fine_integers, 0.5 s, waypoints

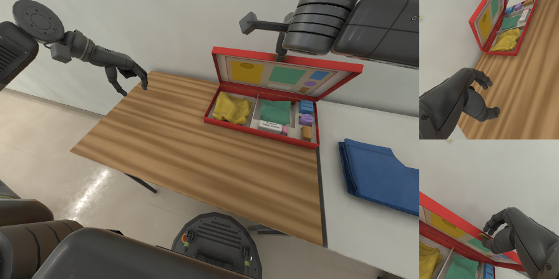R 614 -69 253, 47 -4 -88, 88 -8 47, 12, tips 15 33 125, 23 60 125, 6 60 126, -10 40 66, -21 39 60. L 484 384 164, 0 0 -100, -71 71 0, 52, tips 15 -13 124, 23 -81 126, 6 -80 125, -10 -40 66, -21 -39 60. Base. Camera 146 21 457, 53 16 -83, 24 -97 -4
61432,-6883,25328,20283,18441,4661,1212,1502,3325,12470,2346,6028,12505,626,6046,12557,-952,4049,6604,-2143,3936,5983,48418,38396,16380,12028,-29017,-28,5212,1490,-1326,12450,2330,-8053,12564,607,-8023,12538,-992,-4033,6616,-2144,-3901,5992,0,0,0

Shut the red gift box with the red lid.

60976,-6879,24810,20499,18807,4295,1981,1503,2904,12471,2346,6455,12564,628,6521,12556,-952,4051,6610,-2107,3943,5969,48409,38395,16385,12028,-29020,-34,5215,1483,-1356,12448,2333,-8034,12562,608,-8008,12537,-998,-3959,6602,-2098,-3831,5950,1,0,0
